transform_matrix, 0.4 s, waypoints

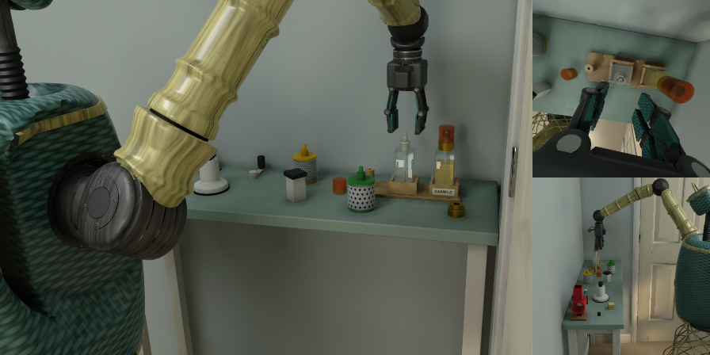R 802 -329 183, 0 0 -100, 16 -99 0, 50. Camera -430 -871 544, 74 58 -34, 60 -80 -7
matrix: 0.987 0.158 0.002 0.802 0.158 -0.987 0.000 -0.329 0.002 0.000 -1.000 0.183; gripper: 0.050

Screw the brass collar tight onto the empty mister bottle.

matrix: 0.848 0.530 0.002 0.749 0.530 -0.848 -0.004 -0.446 0.000 0.005 -1.000 0.086
